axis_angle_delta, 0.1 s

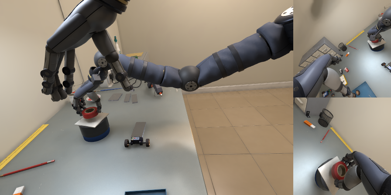R 760 -234 113, 3 -10 -99, 99 17 1, 54, tips 16 12 124, 21 82 125, 4 81 125, -12 76 122, -28 78 109. L 573 34 315, 0 0 -100, -100 0 0, 96, tips 15 12 123, 21 -106 124, 4 -106 125, -13 -107 122, -28 -104 102. Camera 444 285 410, 14 -89 -43, -99 -9 -12

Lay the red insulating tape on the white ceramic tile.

right position: 0.0 0.0 -0.6; gripper: 3.9; thumb: 0.1 1.3 -0.1; index: 0.0 -0.9 -0.1; middle: 0.0 -0.5 -0.1; ring: 0.0 0.0 0.0; little: 0.0 0.0 0.0
left position: 0.0 0.0 0.0
